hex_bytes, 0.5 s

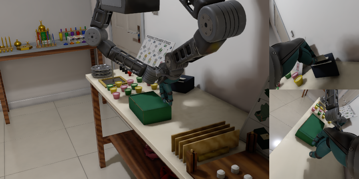R 119 498 1172, 10 99 -7, -31 10 94, 28, tips 15 25 125, 21 68 126, 4 68 125, -12 69 122. L 186 509 1575, 48 69 54, -21 69 -69, 0, tips 15 -41 124, 17 -52 125, 6 -45 63, -10 -43 55. Base. Camera 1427, -2 35 94, 100 5 0

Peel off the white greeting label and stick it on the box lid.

800800800800800800B558008008008008008008008008008008008008767084487FF85182EFFF80080080080080080080080081C800803811800800800
